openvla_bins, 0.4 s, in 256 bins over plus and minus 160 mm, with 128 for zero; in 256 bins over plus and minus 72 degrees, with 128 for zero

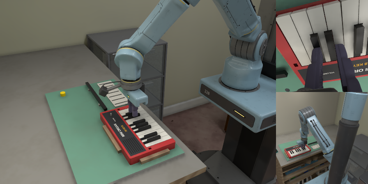R -21 60 821, 1 88 47, 46 41 -79, 18. Base. Camera 514, 0 -87 -49

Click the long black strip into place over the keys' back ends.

106 106 136 128 99 113 64 128 128 128
